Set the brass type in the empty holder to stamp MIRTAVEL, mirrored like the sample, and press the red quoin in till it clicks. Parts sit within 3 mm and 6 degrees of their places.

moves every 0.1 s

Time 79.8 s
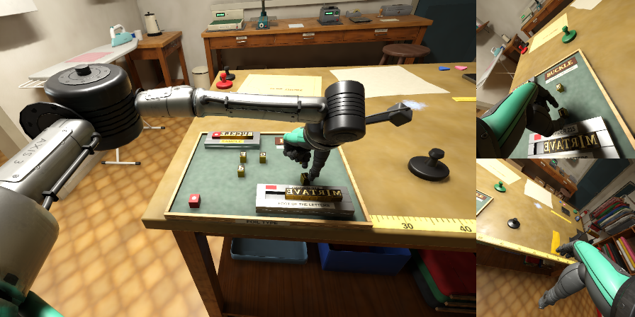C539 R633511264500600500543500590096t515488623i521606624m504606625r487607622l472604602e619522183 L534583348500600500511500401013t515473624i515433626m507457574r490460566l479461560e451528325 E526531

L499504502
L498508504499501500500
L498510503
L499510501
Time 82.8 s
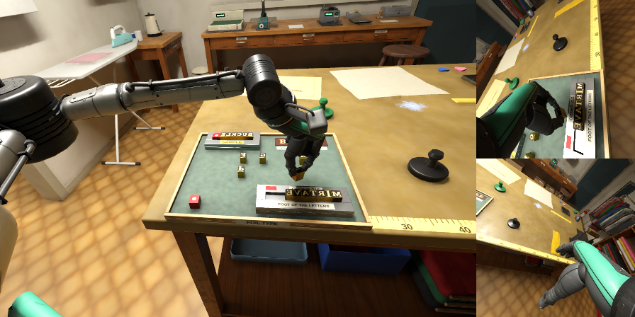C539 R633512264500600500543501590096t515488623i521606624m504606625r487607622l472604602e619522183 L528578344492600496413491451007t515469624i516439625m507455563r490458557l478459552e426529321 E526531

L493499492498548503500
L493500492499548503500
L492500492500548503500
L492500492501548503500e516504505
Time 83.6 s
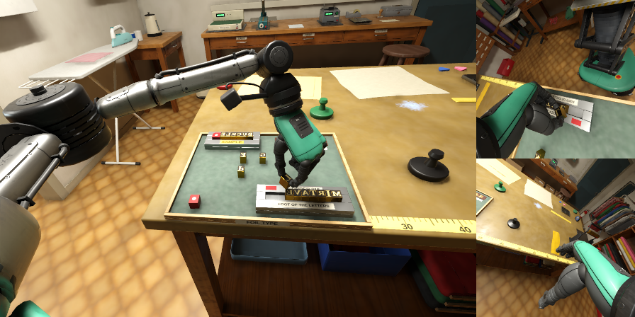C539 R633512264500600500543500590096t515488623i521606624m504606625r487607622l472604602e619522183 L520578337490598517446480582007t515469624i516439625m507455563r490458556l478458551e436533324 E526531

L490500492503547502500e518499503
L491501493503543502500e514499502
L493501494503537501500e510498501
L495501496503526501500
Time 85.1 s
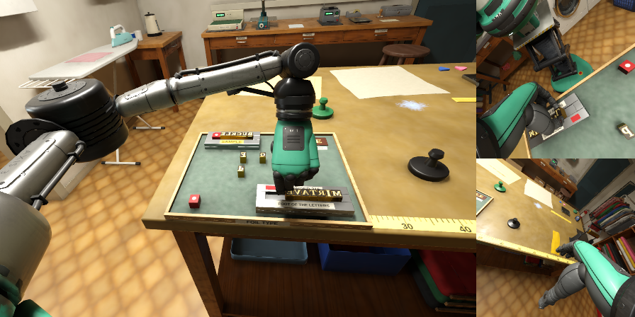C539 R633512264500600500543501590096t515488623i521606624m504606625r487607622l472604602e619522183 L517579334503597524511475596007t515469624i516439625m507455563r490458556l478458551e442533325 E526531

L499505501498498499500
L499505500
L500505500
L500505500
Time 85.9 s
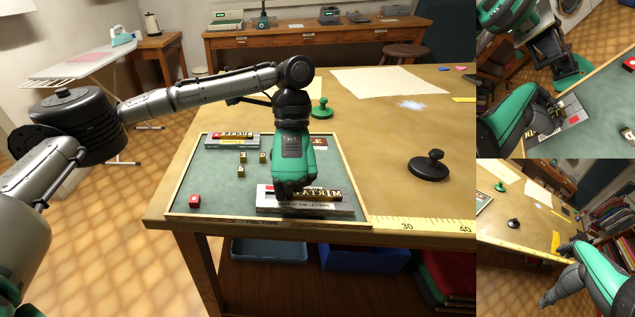C539 R633512264500600500543501590096t515488623i521606624m504606625r487607622l472604602e619522183 L517583334504597523509477597007t515469624i516439625m507455563r490458556l478458551e442535325 E526531

L500500499497500500500t503483495i502516494r500499500
L501500502492500500500
L501501504487500501500
L502503505486500502500
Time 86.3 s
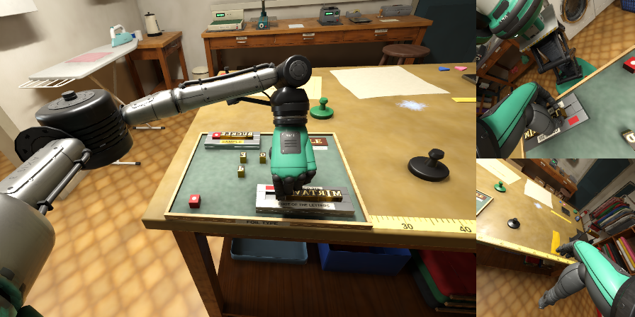C539 R633512264500600500543500590096t515488623i521606624m504606625r487607622l472604602e619522183 L517584334504599514509485599007t516470624i515439625m507455563r490457556l478458551e444537325 E526531

L502504505487500502500
L502504503491500501500
L502503501
L502502500
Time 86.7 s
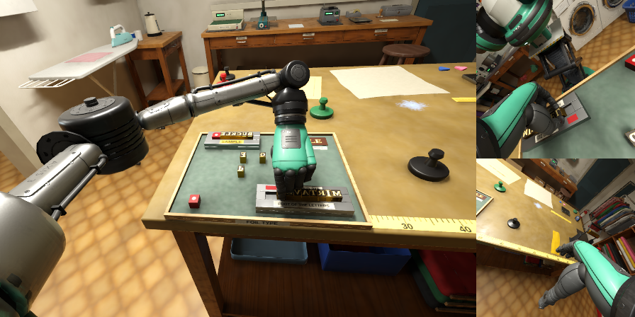C539 R633512264500600500543501590096t515488623i521606624m504606625r487607622l472604602e619522183 L518585335502600498509502600007t516469624i515439625m507455563r490457556l478458551e449539325 E526531

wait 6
Lt501488497i502511497
Lt500497499i500503499
Lt500501500i500499500
Lt500501500i500499500
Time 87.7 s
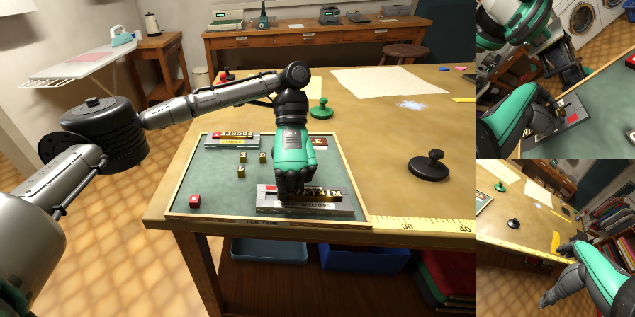C539 R633512264500600500543501590096t515488623i521606624m504606625r487607622l472604602e619522183 L518586335501600498509501600009t516471624i515437626m507455563r490457556l478458551e449539325 E526531

Lt500502500i500499500
Lt500502500i500498500
Lt500504500i500496500
Lt500503500m500500501
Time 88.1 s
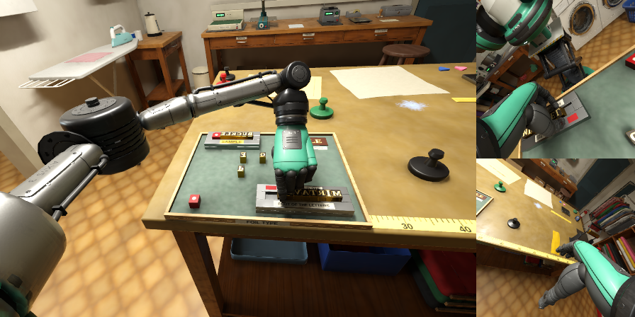C539 R633512264500600500543501590096t515488623i521606624m504606625r487607622l472604602e619522183 L518586335501600498509501600014t516474624i515434626m507455563r490457556l478458551e449539325 E526531

Lm500501505r500500503l500501501
Li500499500m500502507r500501504l501502505
L500498500m499501507r500504505l500502504
L500495500t499500500m499500503r500502505l501502506
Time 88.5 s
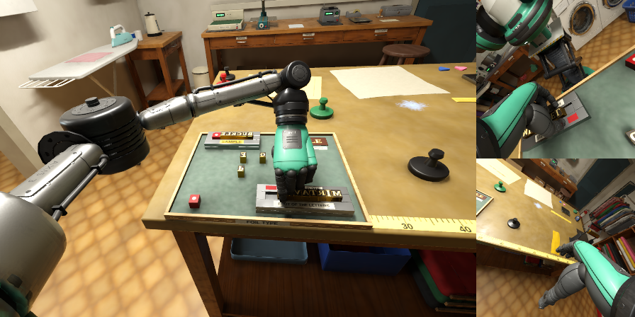C539 R633512264500600500543501590096t515488623i521606624m504606625r487607622l472604602e619522183 L518585335501600498509501600015t516475624i515432626m506457570r490460561l478460555e449539325 E526531

L499490500500499500500m500500502r500500504
L496487500500497500500m500500502r500499503l501500504e493492500
L492486500500493500500r500500502l500500502
L483490500500484500500m500500502
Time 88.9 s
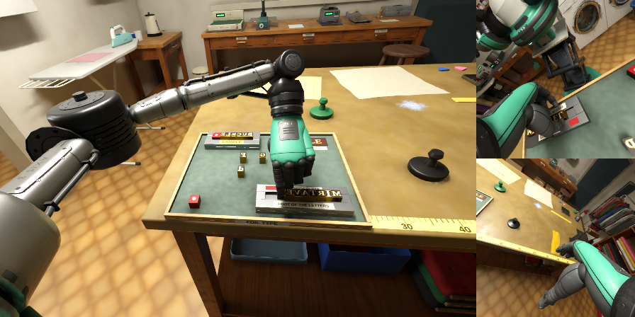C539 R633512264500600500543500590096t515488623i521606624m504606625r487607622l472604602e619522183 L516581335501600499503501600015t515475624i515432626m506457572r490459565l479461559e446537325 E526531

L473495501500475500500m500499502r500501501
L464499501500467500500
L459500501500462500500e434499481
L456500501499459500500e431496472
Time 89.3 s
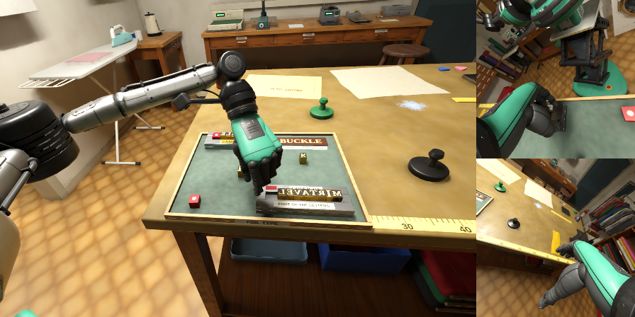C539 R633512264499600500543501590096t515488623i521606624m504606625r487607622l472604602e619522183 L500580336501600500452500588016t515475624i515432626m506457574r490460566l478461560e423537320 E526531

L456499501499459500500e435495465
L457499500499459501500
L457500501499459501500
L458501502500460500500
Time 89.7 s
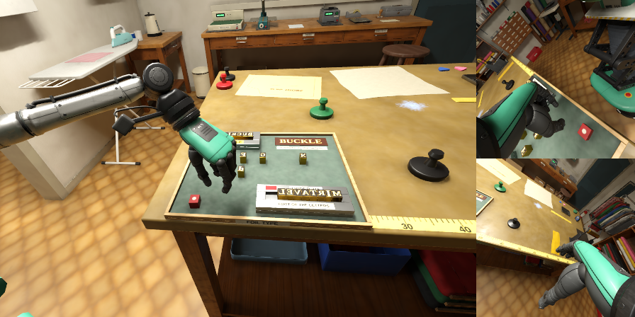C539 R633512264499600500543501590096t515488623i521606624m504606625r487607622l472604602e619522183 L481580336500600500410500543016t515475624i515432626m506457574r490460566l478461560e397535303 E526531

L461502501500464500500
L469505501499471500500
L479508501499480500500
L489509501500489501500
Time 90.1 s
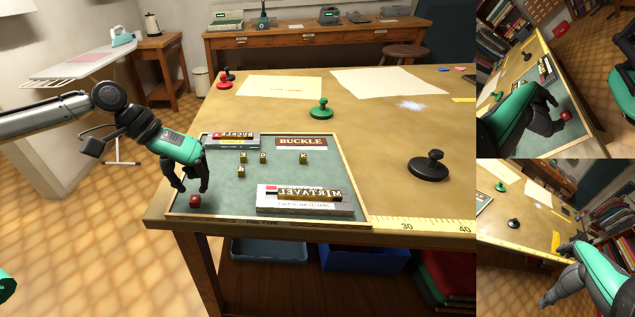C539 R633512264500600500543500590096t515488623i521606624m504606625r487607622l472604602e619522183 L470582337501600500400501506016t515475624i515432626m506457574r490460566l478461560e385532286 E526531

L496507500500496501500
L499503500
L500501500500500500500
hold
hold
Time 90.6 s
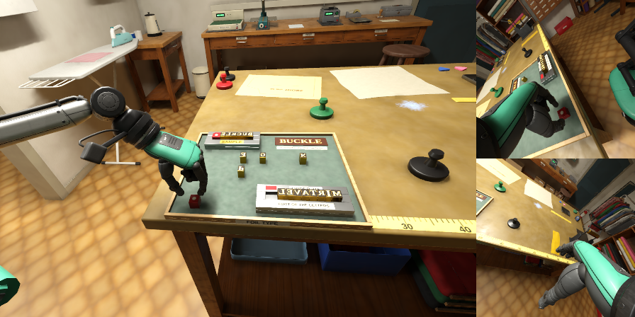C539 R633512264500600500543501590096t515488623i521606624m504606625r487607622l472604602e619522183 L469584337500600500400500504016t515475624i515432626m506457574r490460566l478461560e384532284 E526531

L500499500
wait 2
L500500500
L501503500
L503507500
L502510500
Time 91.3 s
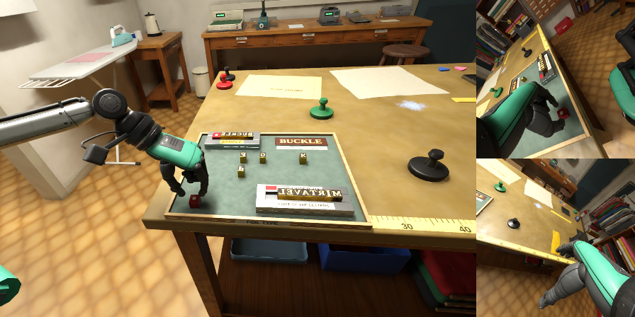C539 R633512264500600500543500590096t515488623i521606624m504606625r487607622l472604602e619522183 L470585337500600500400500504016t515475624i515432626m506457574r490460566l478461560e384532285 E526531

L500511499
L500508499
L500505500
L500502500501501500500
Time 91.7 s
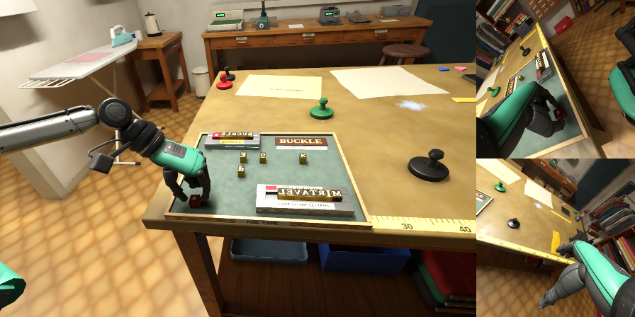C539 R633512264500600500543500590096t515488623i521606624m504606625r487607622l472604602e619522183 L470589337500600500400500504016t515475624i515432626m506457574r490460566l478461560e384533285 E526531

hold
L500499500500500500500
hold
Lt500497500i500504500
Lt500495500i500506500
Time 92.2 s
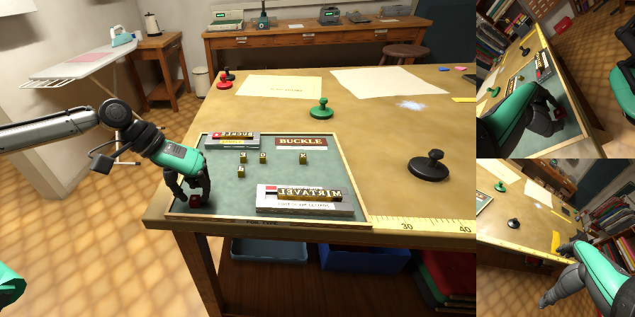C539 R633512264500600500543501590096t515488623i521606624m504606625r487607622l472604602e619522183 L470589337500600500400500505015t515475624i515432626m506457574r490460566l478461560e384533285 E526531

Lt500495500i500506500
Lt500495500i500506500
Lt500499500i500502500
Lt500494498i501508497m500500499r500500499l501500499
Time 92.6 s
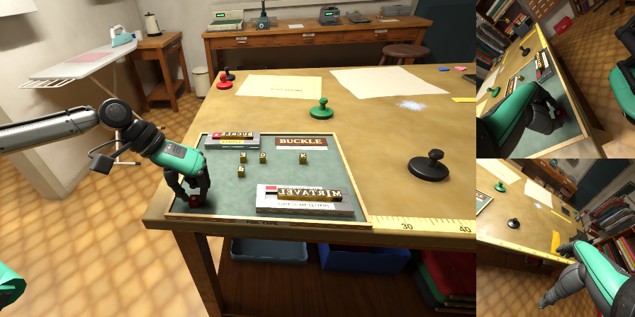C539 R633512264500600500543501590096t515488623i521606624m504606625r487607622l472604602e619522183 L470589337500600500400500505009t515471625i515437626m506456574r490460566l478461560e384533285 E526531

Lt501487496i502514495m500500497r500500497l501500497
Lt502482494i503517493
L500499500i503516494m500500497r500500497l501500497
L500494500m500500497r500500497l501500497
